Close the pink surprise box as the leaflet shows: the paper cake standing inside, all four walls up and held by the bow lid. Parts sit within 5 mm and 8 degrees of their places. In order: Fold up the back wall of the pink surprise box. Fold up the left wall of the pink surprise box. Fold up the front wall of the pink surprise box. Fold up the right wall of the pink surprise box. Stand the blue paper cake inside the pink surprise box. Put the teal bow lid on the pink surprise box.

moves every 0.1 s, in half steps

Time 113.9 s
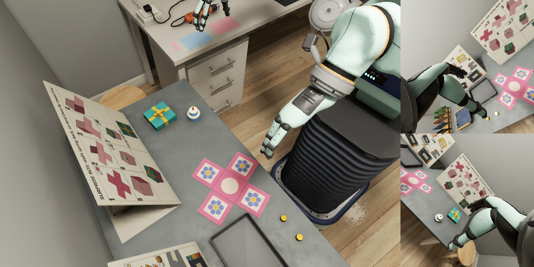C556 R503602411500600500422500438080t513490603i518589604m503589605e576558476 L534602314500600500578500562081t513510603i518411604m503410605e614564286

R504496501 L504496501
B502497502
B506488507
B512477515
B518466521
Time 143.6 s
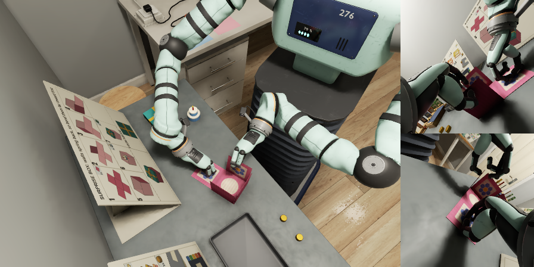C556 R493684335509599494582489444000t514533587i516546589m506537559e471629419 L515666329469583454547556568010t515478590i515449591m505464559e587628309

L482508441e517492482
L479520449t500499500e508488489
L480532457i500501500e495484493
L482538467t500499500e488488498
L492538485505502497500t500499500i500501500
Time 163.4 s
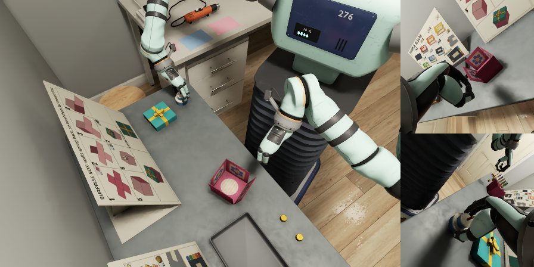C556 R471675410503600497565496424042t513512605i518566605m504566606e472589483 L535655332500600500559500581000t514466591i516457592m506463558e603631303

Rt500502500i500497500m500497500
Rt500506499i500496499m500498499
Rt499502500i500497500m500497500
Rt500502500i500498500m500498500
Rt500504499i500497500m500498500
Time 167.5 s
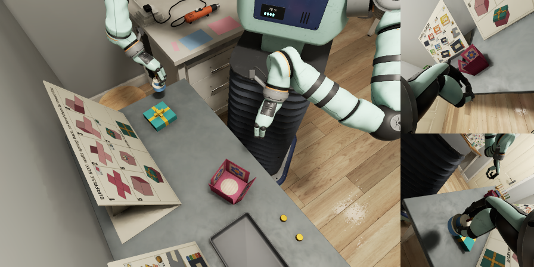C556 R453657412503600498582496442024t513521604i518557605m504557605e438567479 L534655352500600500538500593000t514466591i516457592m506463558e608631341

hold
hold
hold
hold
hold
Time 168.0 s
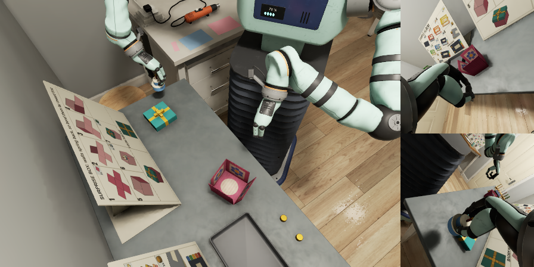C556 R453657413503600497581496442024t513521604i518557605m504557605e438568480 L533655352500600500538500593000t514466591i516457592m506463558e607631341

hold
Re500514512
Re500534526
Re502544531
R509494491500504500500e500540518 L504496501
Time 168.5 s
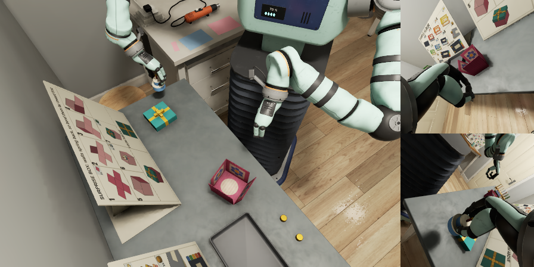C556 R453657412503600498581496442024t513521604i518557605m503557605e438574485 L534655352500600500538500593000t514466591i516457592m506463558e607631341

R525492467500508500500e491524489 L508498497
R542488443500514500500e484520468 L511498495
R550486426500518502500e481540463 L511498493
R555486419500520502500 L509498495
R558486417500522500500 L508498497
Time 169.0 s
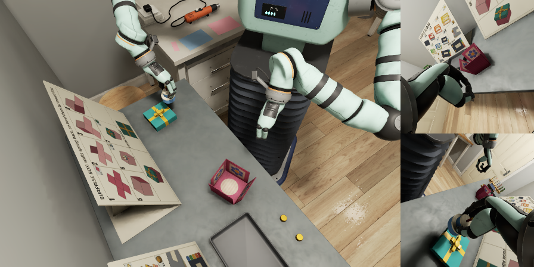C556 R465655394502600499571497430024t513521604i518557605m503557605e434584477 L536655350500600500538500593000t514466591i516457592m506463558e609631341

R560484415498522500500 L510496497
R560484415498522500500 L511496495
R560484415498522500500 L511498495
R560484415498522502500 L511498495
R560484415500524502500 L511496495
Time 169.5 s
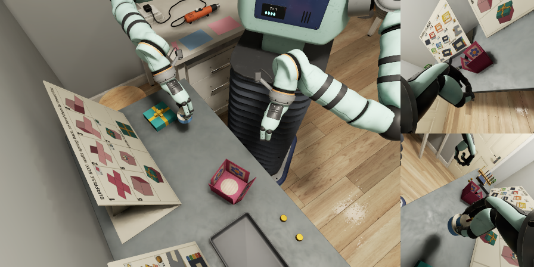C556 R480652370501600498555498417023t513521604i518557605m503557605e432602456 L538655349500600500538500593000t514466591i516457592m506463558e612630340

R558484415498524500500e518558399 L510496497
R558486417498522500500e526552399 L508498499
R558486417500522500500 L506498499
R558484417498522500500 L506496499
R560486417498522502500 L506496499
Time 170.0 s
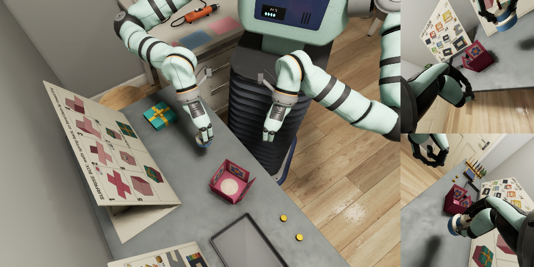C556 R495649346501600499536498407023t513521604i518557605m503557605e438613427 L539655348500600500538500593000t514466591i516457592m506463558e614630340

R560486417500522502500
R558486417500522500500 L504496501
R553488422498520500500
R548488432498518500500
R537490451498514500500
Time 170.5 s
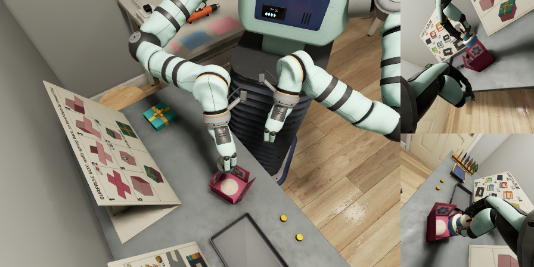C556 R508646325501600499520499402023t513521604i518557605m503557605e453614403 L540655347500600500538500593000t514466591i516457592m506463558e614630340

R520494472498508502500
R507496491
hold
L502498502
L502498502
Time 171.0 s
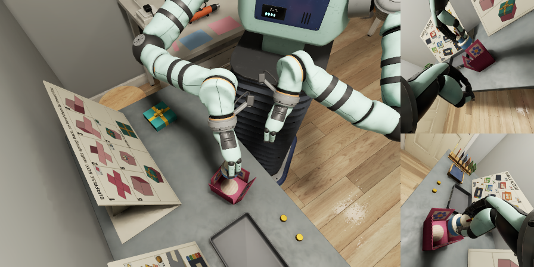C556 R511645321500600498517498401023t513521604i518557605m503557605e457614399 L540655347500600500538500593000t514466591i516457592m506463558e615630340

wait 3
R500498502
hold
R500498502
hold
hold
R504516503
R505536505
R505552505498500502500
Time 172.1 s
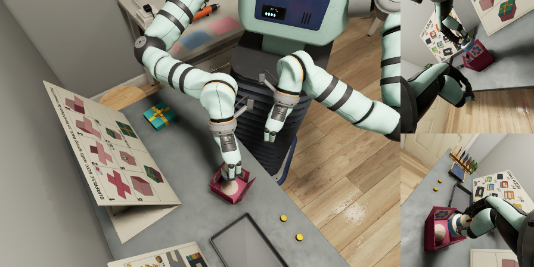C556 R511650322500600498517498401023t513521604i518557605m503557605e458616400 L540655347500600500538500593000t514466591i516457592m506463558e615630340

R504562503
R502566502
R502566502
R502558502
R499548504
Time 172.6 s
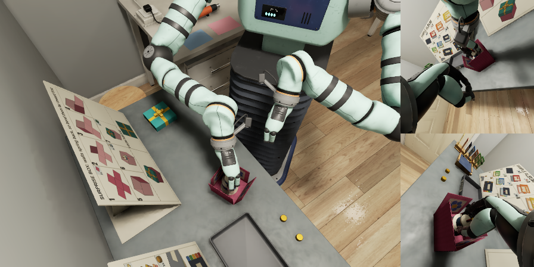C556 R512668321499600498517498401023t513521604i518557605m503557605e461626403 L540655347500600500538500593000t514466591i516457592m506463558e615630340

R501534504
R502520502
R500508502
R500502502t501508498i499495499m501497499
Rt500503500i500498500m500499500
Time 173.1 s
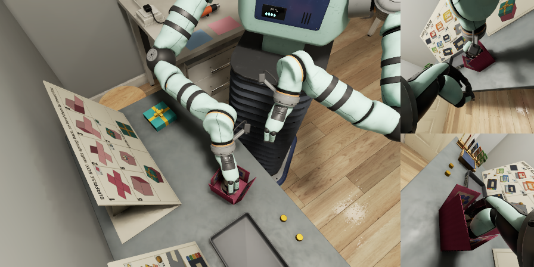C556 R512674322499600497517498401024t513521604i518557605m504557605e463628405 L540655348500600500538500593000t514466591i516457592m506463558e615630340

Rt500499500i500501500m500501500
Rt500499500i500501500m500502500
Rt500498500i500502500m500502500
Rt500498500i500503500m500503500
Rt500494500i500506500m500506500
Rm500506500
Ri499504500
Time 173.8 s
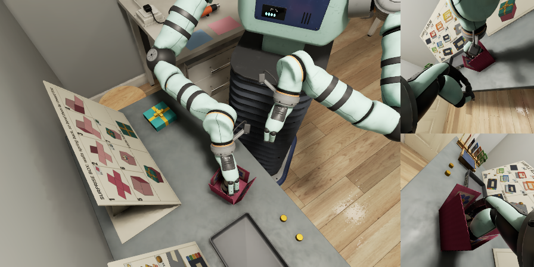C556 R512674322499600497517498401037t513514605i519564605m503564605e463628405 L540655347500600500538500593000t514466591i516457592m506463558e615630340

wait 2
Ri500501500
R502494502
R502482502
R500468502
R500446502
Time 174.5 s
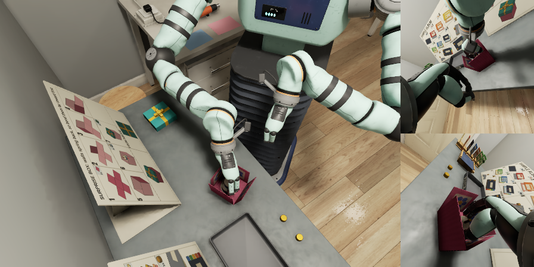C556 R512671322499600497516498401040t513513605i518565605m503566606e462627404 L540655347500600500538500593000t514466591i516457592m506463558e615630340

R499428504
R492428513500502500500
R479438523t500498500i500503500m500503500
R462462545502504500500t500497500
R447484563502506500500
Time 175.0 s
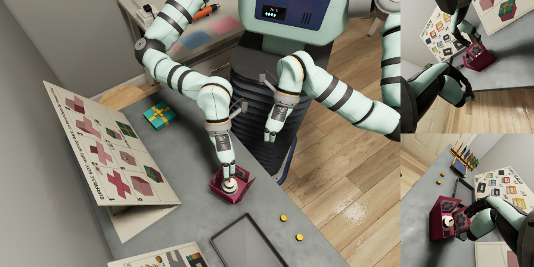C556 R507655327499600497514498401043t513512605i518567605m503568606e454620407 L540655347500600500538500593000t514466591i516457592m506463558e615630340

R438496572502508500500
R433502578502508498500
R433504578502508498500
R433504576502508500500
R433504578502508500500
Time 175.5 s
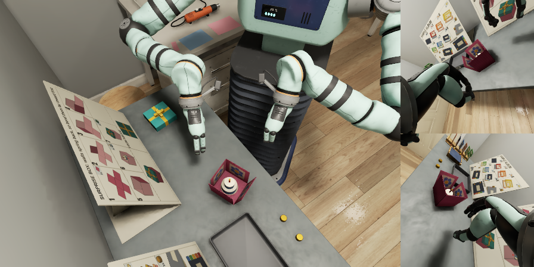C556 R489655348499600498507498400045t513510605i518568605m503568605e440618430 L540655348500600500538500593000t514466591i516457592m506463558e615630340

R435502578502508498500
R435504578502508500500
R433504578502506500500
R433504576502506500500
R435504576502508500500
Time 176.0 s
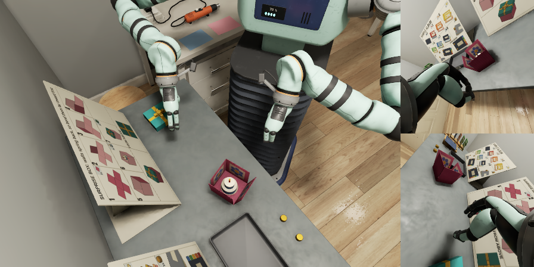C556 R472657368500600498501498400045t513510605i518568605m503568605e432605457 L540655348500600500538500593000t514466591i516457592m506463558e615630340

R437502576502508498500
R438504572502508500500
R447512563502508500500
R457522553502508500500
R474532531502506500500
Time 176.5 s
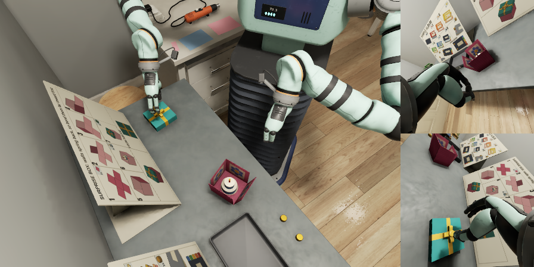C556 R454660388500600499492499400045t513510605i518568605m503568605e433586475 L540655348500600500538500593000t514466591i516457592m506463558e615630340

R490538513502506500500
R499528506
R502512502
hold
hold
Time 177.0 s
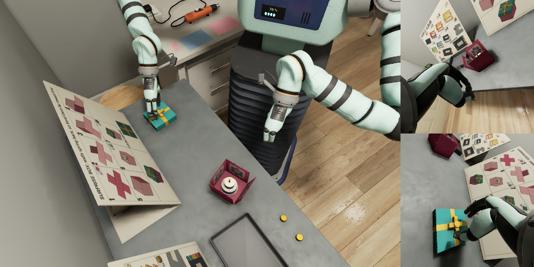C556 R452667390500600500490500401045t513510605i518568605m503568605e434591476 L540655348500600500538500593000t514466591i516457592m506463558e615630340

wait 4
R504496501
hold
hold
R502510498 Lt501497498i501503498
R502522498 Lt501494497i501506496m500500499
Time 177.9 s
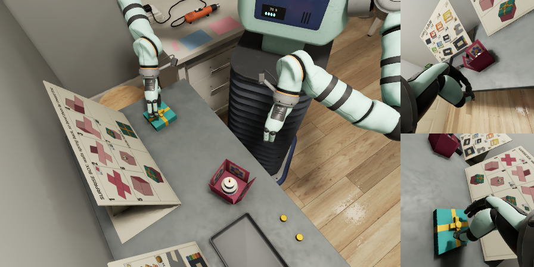C556 R453669389501600500490500401045t513510605i518568605m503568605e434592476 L540655348500600500538500593000t515466590i516457592m506463558e615630340

R500524500 Lt502491496i502508495m500500498
R502522500 Lm500500497
R504514501 Lt501492496
Lm500500498
R502498502 Lm500500498
Rt500504500i500497500m500497500 Lm500500498
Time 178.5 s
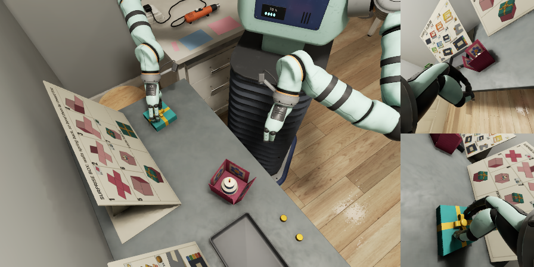C556 R453674389500600500490500401045t513510605i518568605m503568605e435598476 L540655348500600500538500593000t514465591i516457591m506463555e615630340

Rt500506500i500495500m500495500
Ri500495500m500495500 Lm500499499
Rt500505500i500495500m500495500
Rt500504500i500495500m500495500
Rt500504500i500495500m500495500
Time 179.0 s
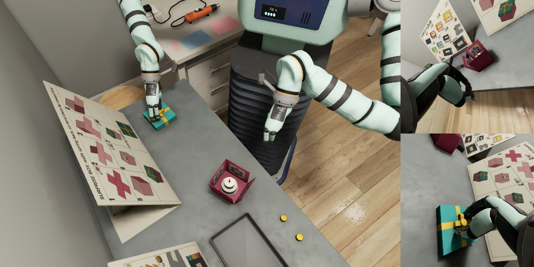C556 R453674389500600500490500401031t513517605i518561605m504561606e435598476 L540655348500600500538500593000t514465591i516457591m506462553e615630340

Rt500504500i500495500m500494500
Rt500504500i500495500m500494500
Rt500504500i500495500m500494500
Rt499500500i500495500m500500499
R502494500t500503499i500499500m500498499
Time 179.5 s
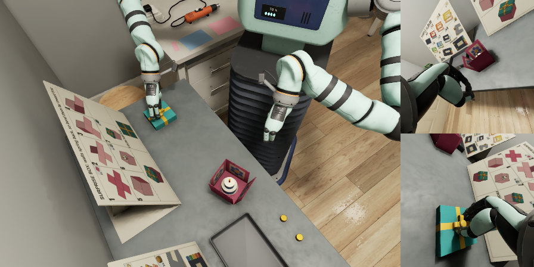C556 R453674389500600500490500401024t513519605i518555606m504556606e435597476 L540655348500600500538500593000t514465591i516457591m506462553e615630340

R502484500t500509498i500497499m500497499
R502470500t501512497i500496498m500495499
R506454497502498500500
R514442490504496501500i500494499
R528446472506494501500m500495498
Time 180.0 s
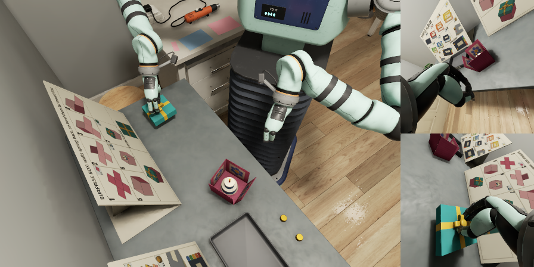C556 R454663387500600502492502400021t513522604i518555605m504556606e433590475 L540655348500600500538500593000t514465591i516457591m506462553e615630340

R547456452508492501500
R561466438508492501500
R568472429506492499500
R571476425506492499500
R572476427506492501500
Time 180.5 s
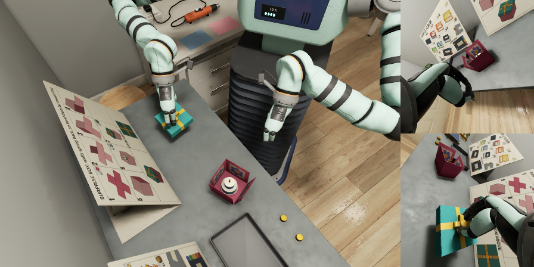C556 R469656371500600509499509400021t513521604i518554606m504555605e432604453 L540655348500600500538500593000t514465591i516457591m506462553e615630340

R572474427506492501500
R571474427506492501500t501512498i500493498 L500496502
R571476427506494501500t500510498i500494498 L486498502495506495500t501498498i501502498m500500501
R571476427506494501500t501512498 L471498504487510488500t500508500i499490500m499500504
R569478425506492501500t501513496i500493497m500495498 L457498506482514483500t500515501i498483500m499501505
